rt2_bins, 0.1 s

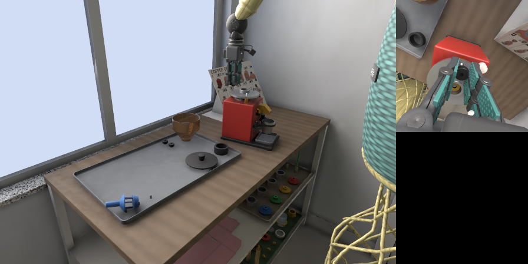R 641 -496 1048, -1 0 -100, -6 -100 0, 20. Base. Camera 301 628 1327, 38 -83 -42, -91 -42 1

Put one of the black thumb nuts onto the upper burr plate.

0 128 128 127 128 128 128 229 128 128 128
